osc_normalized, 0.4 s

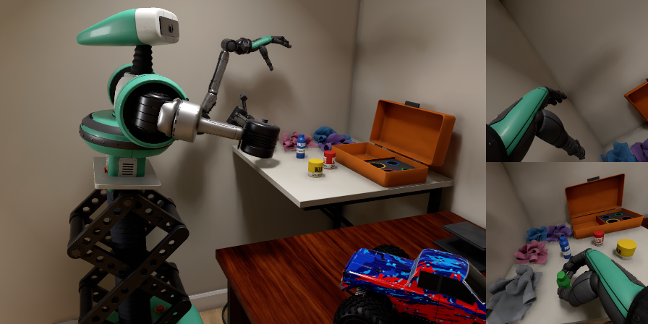R 527 128 91, 29 68 -67, 92 -38 1, 21, tips 15 26 125, 24 63 126, 6 63 125, -10 41 58, -22 41 53. L 647 277 398, 76 -1 -64, -64 0 -77, 96, tips 15 12 123, 21 -106 124, 4 -106 125, -13 -107 122, -28 -104 102. Base. Camera -102 -1298 498, 33 89 -31, 94 -35 1

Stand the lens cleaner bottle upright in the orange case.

[0.111, -0.172, 0.243, -0.003, -0.001, -0.109, 0.86, 0.007, 0.001, 0.001, 0.000, 0.000, 0.000, 0.000, 0.000, 0.000, -0.005, 0.009, -0.007, -0.002, 0.005, -0.011, 0.000, 0.000, 0.000, 0.000, 0.000, 0.000, -1.00, 0.000, 0.000, 0.000, 0.000, 0.000, 0.000, 0.000, 0.000, 0.000, 0.000, 0.000, 0.000, 0.000, 0.000, 0.000, 0.000, 0.000, 0.000]
